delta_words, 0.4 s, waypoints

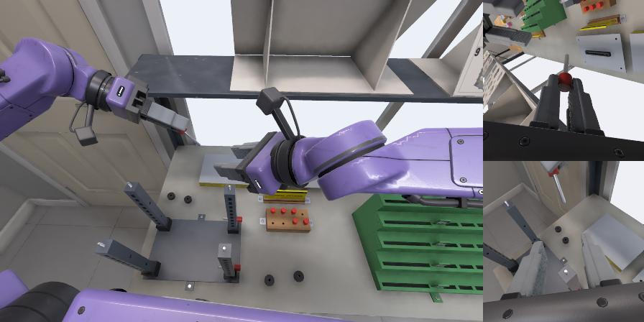R -21 284 226, -66 58 48, 58 0 81, 43. L -129 265 308, 84 55 0, -46 70 54, 15. Base. Head 6 52. Camera 649, 0 78 62, 100 0 0

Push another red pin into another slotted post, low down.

R left 2 tipaway 0 L left 126 down 119 near 18 tipaway 1 ccw 7 tipright 18 close 14 B500500500
